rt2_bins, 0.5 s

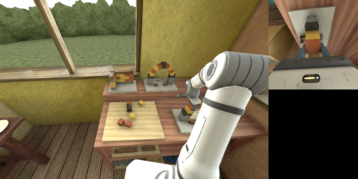R 537 -216 195, 5 -34 -94, 99 16 0, 48. Base. Head 8 39. Camera 8 161 753, 77 10 -63, 13 -99 0

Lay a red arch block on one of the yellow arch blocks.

0 128 127 128 128 126 128 105 128 128 128 128 128
